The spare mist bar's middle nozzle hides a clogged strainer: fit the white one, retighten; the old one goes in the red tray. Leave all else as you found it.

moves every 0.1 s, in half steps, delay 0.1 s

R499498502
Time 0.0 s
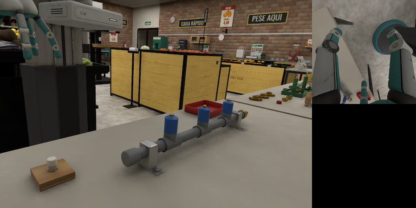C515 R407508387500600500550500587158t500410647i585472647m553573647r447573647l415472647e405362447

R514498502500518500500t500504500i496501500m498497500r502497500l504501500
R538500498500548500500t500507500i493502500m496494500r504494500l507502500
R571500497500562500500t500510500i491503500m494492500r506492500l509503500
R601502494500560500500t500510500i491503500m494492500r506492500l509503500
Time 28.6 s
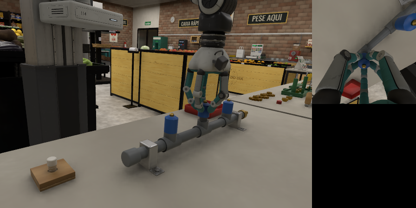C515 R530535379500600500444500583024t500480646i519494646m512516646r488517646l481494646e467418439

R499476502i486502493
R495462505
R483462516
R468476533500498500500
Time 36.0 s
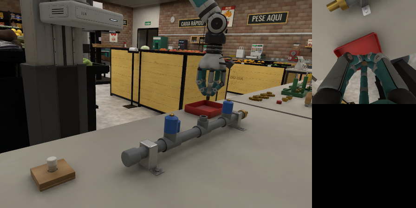C515 R551541449500600500414500552011t500486646i514495646m508511647r493510647l488496647e483405472

R499542504
R498524501
R498510499500498500500
hold
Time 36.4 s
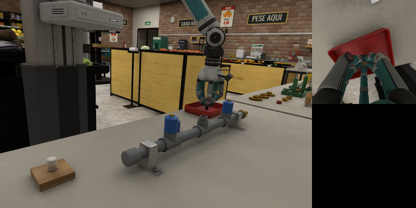C515 R552551452500600500414500550011t500486646i514495646m508511647r493510647l488496647e486413473

hold
hold
Rt500505498i492503496m495493496r504493496l508502496
R498500499t500499500i499500500m500499500r500499500l501500500
Ri501500500m500501500r500501500l499500500
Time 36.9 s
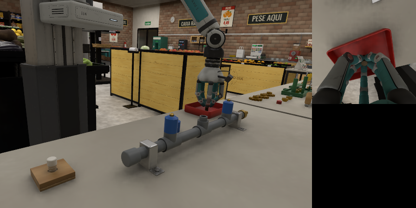C515 R552552452500600500413500549012t500486646i514495647m509511647r492510647l488496647e486414473

hold
Rt500500499i501500499m500501499r500501499l500500499
Rt500499499m501501499r499501499l499500499
Rt500495499i505499499m503504499r497504499l495498499
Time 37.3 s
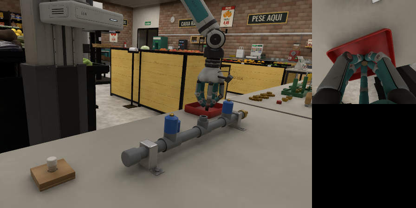C515 R552552452500600500413500550015t500484646i516495647m510513647r491512647l486496647e486414473

R496494499t500491501i508498500m505507500r494508500l489496500
R496478499t500489501i510497500m506508500r493510500l488496500
R495460496t500491501i508497501m505507501r494508501l490497501
R484454483501504498500t500495500l494498500
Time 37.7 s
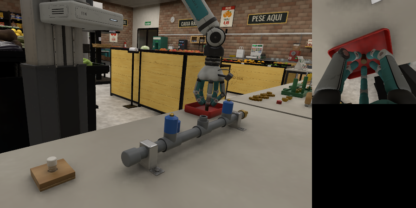C515 R552549452500600500413500549034t500474646i524492646m515520646r486520646l476492646e486412473

R468460466500508500500
R448468440500514500500r499501500l499500500
R432472421500520500500
R423476410502522501500
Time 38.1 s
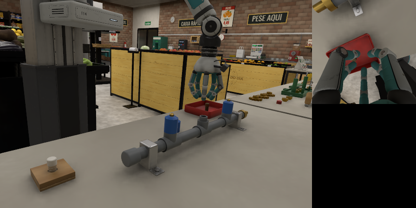C515 R544541442500600500417501556041t500471646i527491647m517523647r483523647l472491647e481403469

R419482409502522501500
R417486409500522500500
R417486409498524501500
R419486409499524502500
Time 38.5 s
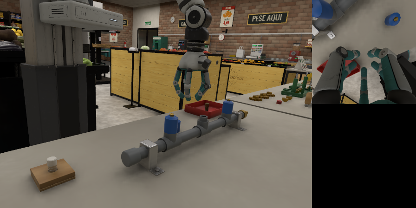C515 R527538422500600500428500570041t500471646i527491647m517523647r483523647l472491647e473396458

R419490409500524500500
R420490407500524500500
R420490408499524502500
R419492409499524502500
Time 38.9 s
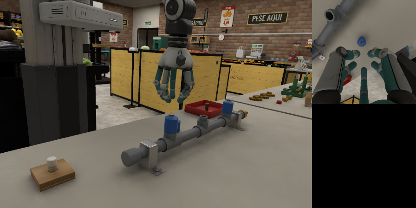C515 R509535402500600501442500582041t500471646i527491647m517523647r483523647l472491647e463394447

R419494409498524499500
R419494409498524499500
R419494409499522502500
R419496409499522502500
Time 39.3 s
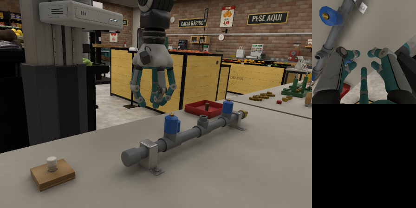C515 R492534382500600500458500591041t500471646i527491647m517523647r483523647l472491647e453394437

R419498409500522500500
R419498409498522499500
R421498410498522501500
R420502412499520502500
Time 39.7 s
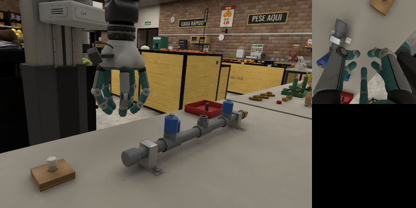C515 R474534362500600500474500597041t500471646i527491647m517523647r483523647l472491647e442399427

R421504410500520500500
R420506412498518499500
R425510417498516501500
R443516437498512501500
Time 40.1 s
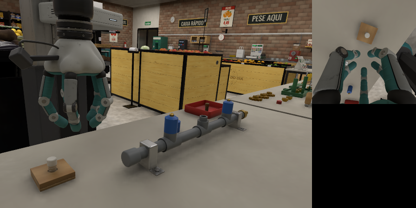C515 R457536342500600501488499599041t500471646i527491647m517523647r483523647l472491647e432409419

R462520458498510499500
R481518480
R495514496
R499506502
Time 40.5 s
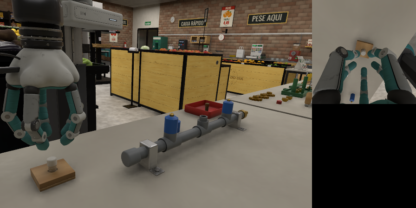C515 R450540333500600500494500600041t500471646i527491647m517523647r483523647l472491647e427420415

hold
hold
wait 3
R501498502
R503498505
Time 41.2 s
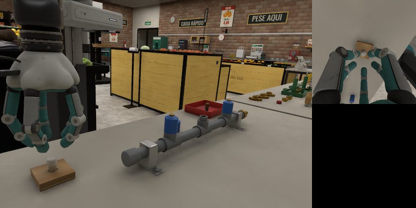C515 R450541333500600500494500600041t500471646i527491647m517523647r483523647l472491647e427421415

hold
hold
hold
R498514499t500503500i496501500m497497500r502497500l504501500
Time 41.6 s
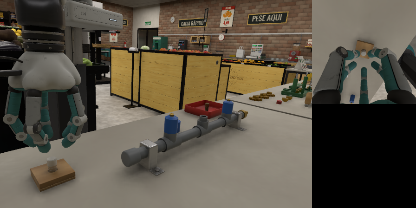C515 R451541334500600500494500600041t500471646i527491647m517523647r483523647l472491647e428420415

R499530498t500505500i495502500m496495500r503496500l505502500
R499538498i495502500r503496500l505502500
R500534500t500505501i494502500m496495500r503496500l505502500
R499526502t500504501i494502500m497495500r503496500l505501500
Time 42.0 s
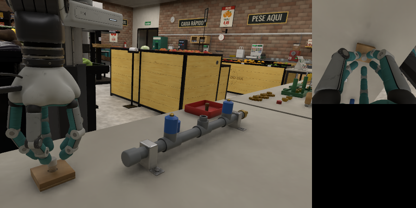C515 R450548333500600500494500600032t500476646i522493647m513519647r486520647l477493647e428426414

R499516502t500505500i494502500m497495500r503496500l506501500
Rt500506499i494502499m496495499r503495499l506502499
Rt500506499i494502499m496495499r504495499l506502499
Rt500505500i494502500m496495500r503496500l505502500
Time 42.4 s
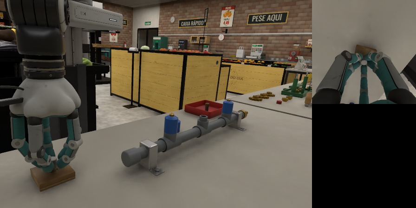C515 R450551333500600500494500600018t500482647i515495647m509513647r489515647l483495647e428431414

Rt500505500m497496500r503496500l504501500
Rt500499500i500500499m500500499r503496500l500500499
Rt500503498i495502497m497495497r502497498l505502497
Rt500507495i489504493m493490493r505493494l511503494
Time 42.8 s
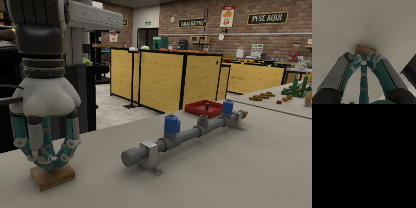C515 R450551333500600500494500600014t500484647i514496647m508511647r491512647l485495647e428430414

R499496502t500511494i485505491m490487491r507490492l514505492
R499480502t500508496i488504493m492490493r506492494l511504494
R501458504
R514434510500498500500l511503494
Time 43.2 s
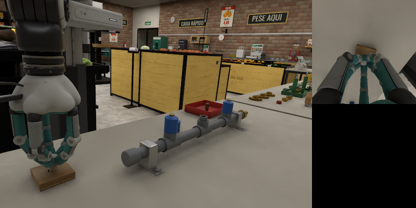C515 R451549333500600500494500600011t500486646i512496646m507510647r492511646l486496646e428429414

R528420518500494500500
R553418533500490500500
R576426548502486501500
R590442556502482501500t500509496i487504493m492488493r507491494l513503494
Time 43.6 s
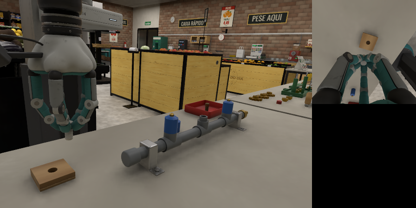C515 R459533338500600500488500599011t500486646i512496646m507510647r492511646l486496646e431414417

R596456557500480500500t500509495i486504492m492488492r507490493l514503493
R600466560500480500500t500510495m491487491l514504492
R602472561500480500500
R602480561500480500500
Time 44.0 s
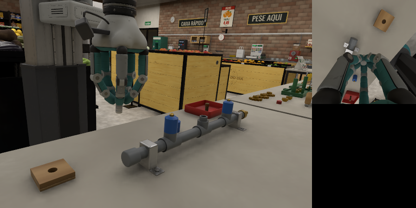C515 R481524350500600500474500597011t500486646i512496647m507510647r492511646l486496647e441404424

R601486563502480501500l514503492
R603492563502480499500
R603496561501480498500
R602502561500480500500
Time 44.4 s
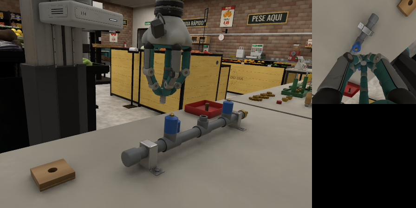C515 R503522364500600500459500591011t500486646i512496647m507510647r492511646l486496647e452402431

R600510560500480500500
R592522556501482498500
R580528547501484498500
R550530530501490498500t500510494i485505491r508489492l515503491
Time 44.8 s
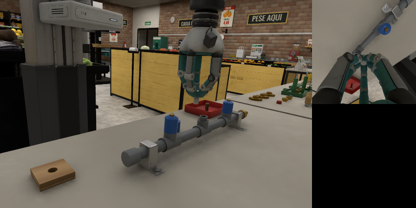C515 R525525376499600500447500585011t500486646i512496647m507510647r492511646l486496647e462408438

R523528515t500509495i487504493m492488492r506491494l513503493
R505516505t500508496i489503494m493490493r505493495l511502494
hold
hold
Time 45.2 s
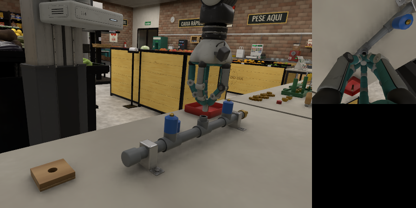C515 R530530379500600500444500583011t500486647i512496647m507510647r492511646l486495647e466415439

R498498499500498500500
hold
hold
R498498501
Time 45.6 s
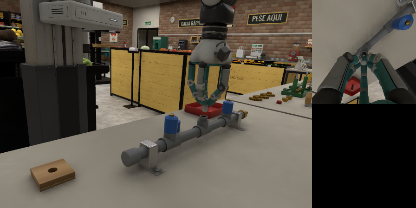C515 R530530379500600500443500582011t500486647i512496647m507510647r492511646l486495647e466415439

hold
hold
R496498499
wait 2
R498498501
hold
R498502501
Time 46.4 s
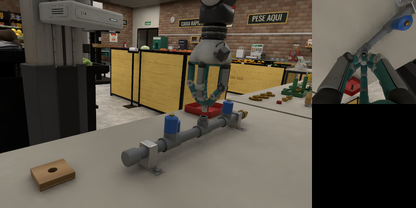C515 R530530379500600500443500582011t500486647i512496647m507510647r492511646l486495647e466415439

R498508501
R498512501
R498514501
R498514501
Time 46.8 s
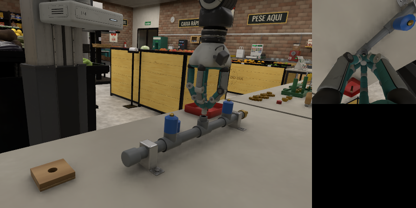C515 R530533379500600500443500582011t500486647i512496647m507510647r492511646l486495647e467416439

R498514501
R498514501
R498514501
R498512501
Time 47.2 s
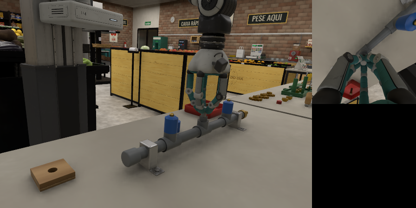C515 R530536379500600500443500582011t500486647i512496647m507510647r492511646l486495647e467419439

R498510501
R498506501
hold
Rt500509495i487503493m493489493l512502493
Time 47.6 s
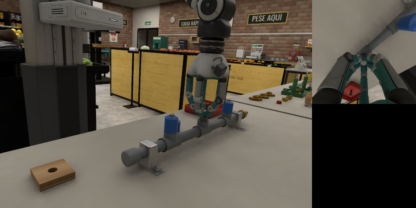C515 R530538379500600500443500582011t500486647i512496647m507510647r492511646l486495647e467421439

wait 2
Rt500505498i494502497m497494497r503496498l506501497
R498496499t500499500i501500500m500499500r500499500l500500501
Rm500501500r500501500l499500500
Rr500501500
Rt500500499i500500499m500501499r499501499l499500499
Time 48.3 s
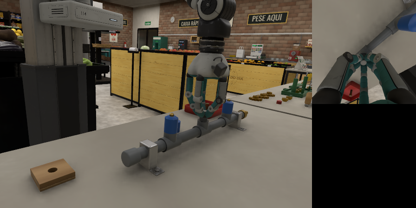C515 R530538379500600500443500582014t500484647i514495647m508511648r491512646l485495647e467421438

Rt500499499i501500499m501501499
Rt500495500i505498500m503504500r497504500l496498500
R498494501t500492500i509497500m506508500r495507501l492497500
R498476501t500490500i511496500m507510500r493509501l490497500
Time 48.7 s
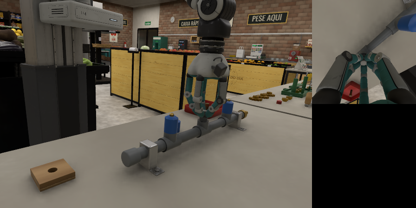C515 R529538379500600500443500582017t500482646i515495647m509513647r490513646l483495646e467421438

R496460505t500489500i511496500m508510500r493510500l489497500
R482462522i509497500m506508500r495508500l492497500
R462478539r497504500
R442502561
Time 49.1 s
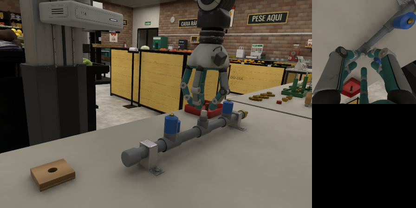C515 R528532381500600500443500582044t500470646i527491646m517524647r482524646l472491646e466413440

R432522573
R442536561
R462540539
R481532518
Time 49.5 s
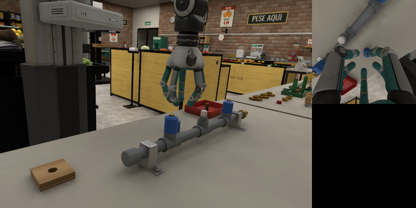C515 R516536394500600500443500582047t500468646i530490647m519526647r481525646l470490646e463400443

R495520505500498500500
R498508501
R498500501500500500500
hold
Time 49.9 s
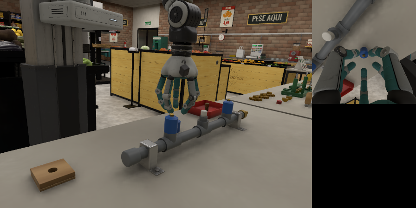C515 R513541396500600500443500582048t500468646i530490647m519526647r481525646l470490646e464402442

hold
hold
R499520502t500503500i497501500m498497500r502498500l503501500
R499542502t500505500i496502500m497496500r503497500l504502500
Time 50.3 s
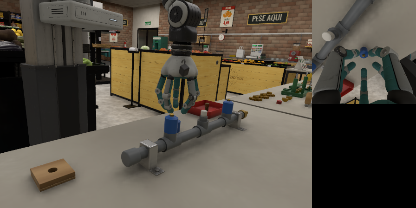C515 R514541396500600500443500582047t500468646i530490647m519526647r481525646l470490646e464402442

R499550502i496502500m497496500r503496500
R500544500t500505500i495502500m497496500r503496500l504502500
R498530501t500505500i495501500m497496500r503496500l504501500
R498516501t500505500i495501500m497495500r503496500l504501500
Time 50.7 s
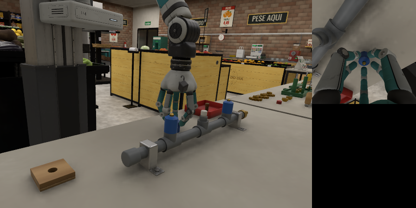C515 R514552396500600500443500582036t500475646i525492647m515521647r485521647l474492646e466410441

R498506499t500505500i495501500m497495500r503496500l504501500
Rt500505500i495502500m497495500r503496500l504501500
Rt500499500i495502500m499499500r500499500l505501500
R498496501i500500499r500500499l505501500
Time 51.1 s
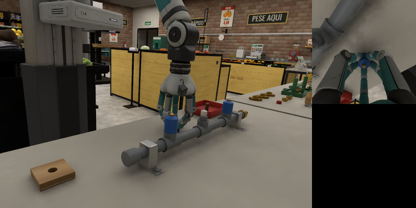C515 R514553396500600500443500582028t500479647i521493647m513518648r487518647l479493647e466412440

R499480502t500504498i495502497m496495497r503496497l503501498
R501460498t500511496i487504493m491488493r508489494l511504494
R507432489t500516493i480507489m487482488r513483489l518506489
R518412480t500516491i478507487m486480486r514481487l520507487
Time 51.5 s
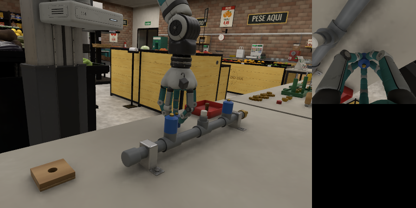C515 R514548396500600500443500582025t500480647i520494647m512517647r487517646l480493646e466408441

R535408462t500516492l520507488
R548420447r513482488
R554442440500502500500t500515492l519507489
R551464443
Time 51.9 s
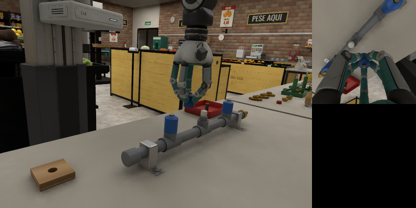C515 R523529387500600500443500582024t500480647i519494646m512517647r488517646l481493646e464403442

R536490460
R518508478500500500500
R506510491
hold
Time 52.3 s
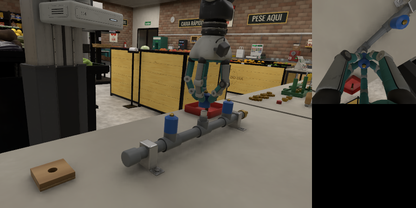C515 R530529379500600500444500583024t500480647i519494646m512517647r488517646l481493646e466413440

hold
hold
R498508499
R498518499i478505488r513481488l518508490
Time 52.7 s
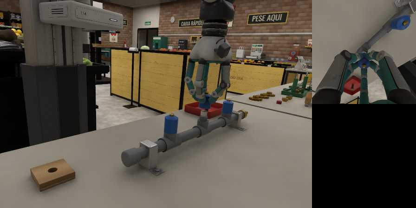C515 R530529379500600500444500583024t500480647i519494646m512517647r488517646l481493646e466414440

R498522501
R498520501
R498518501
R498514501
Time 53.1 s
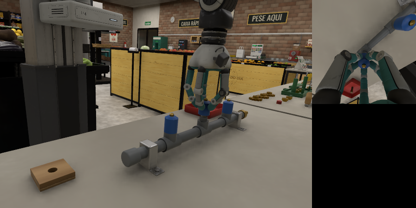C515 R530534379500600500444500583024t500480647i519494647m512516647r488517646l481493646e467417439

R498508499
R498506499500508500500
R498504501500544500500
R498502501500584500500
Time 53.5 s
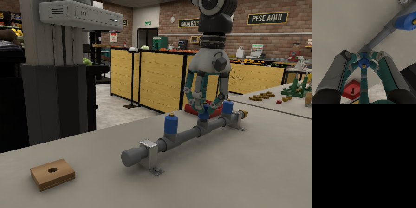C515 R530535379500600500449500586024t500480646i519494647m512516647r488517647l481494646e467419439

R498502501500602500500
R498502501500606500500
R498502501500608500500
R498502501500608500500
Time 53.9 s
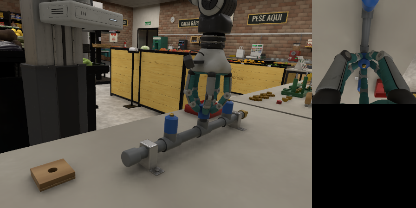C515 R530536379500600500522500598024t500480646i519494647m512516647r488517647l481494646e467419439

R498502501500606500500
R498502501500606500500t500516491m486482487r512481487l518507489
R498502501500606500500
R498502501500606500500
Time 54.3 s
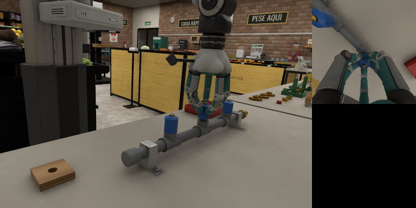C515 R530536379500600500585500553024t500480646i519494647m512516647r488517646l481494646e467419439

R498502501501608498500
R498502501501608498500
R498502501500606500500
R498502499500606500500
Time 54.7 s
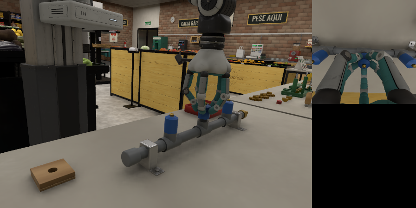C515 R530536379500600500597500476024t500480646i519494647m512516647r488517646l481494646e467419439

R498502499500606500500
R498502499500608500500r512481487l517506490
R498502501501608498500
R498502501501606498500
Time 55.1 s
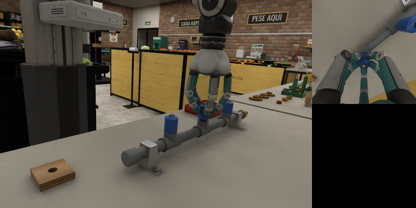C515 R530536379500600500550500414024t500480646i519494647m512516647r488517646l481493646e467420439

R498502499500606500500
R498502501500606500500
R498502501500606500500
R496502501500608500500
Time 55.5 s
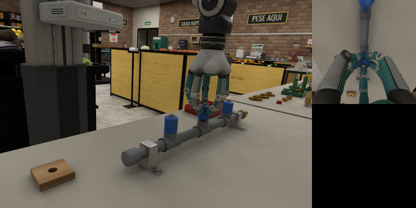C515 R530536379500600500474500403024t500480646i519494647m512516647r488517646l481493646e467419439

R496502501500608500500
R498502501500606500500
R498502501500606500500
R498502501500606500500
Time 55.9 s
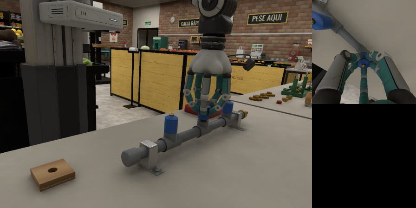C515 R530536379500600500413500451024t500480646i519494647m512516647r488517646l481493646e467420439

R498502501500608500500
R498502501500608500500
R498502501500606500500
R498502501500578500500
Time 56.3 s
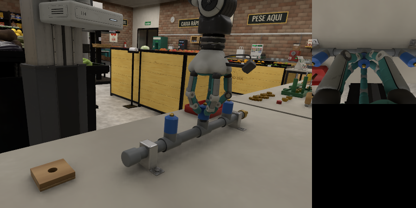C515 R530536379500600500404500529024t500480646i519494647m512516647r488517646l481493646e467420439

R498502501500536500500
hold
hold
R498500501t500512494i484504492m490487492r509486492l512505494
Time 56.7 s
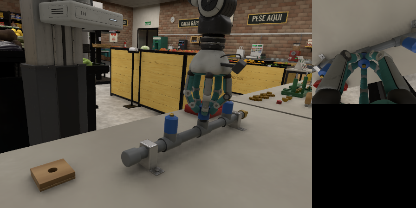C515 R530536379500600500415500552025t500480647i519494647m512517647r487517647l481493646e467420439

R498498501t500504498i495501498m497496498r503496498l504502498
Rt500499500i501500500m500501500r500501500l499500500
hold
Rt500499500m500500499r500500499
R498500501500494500500i500500499m500500499r499500499l499500499
R498498501500456500500t500497500i503499500m502502500r498502500l497499500
R498498501500416500500t500493500i507497500m505506500r496506500l493498500
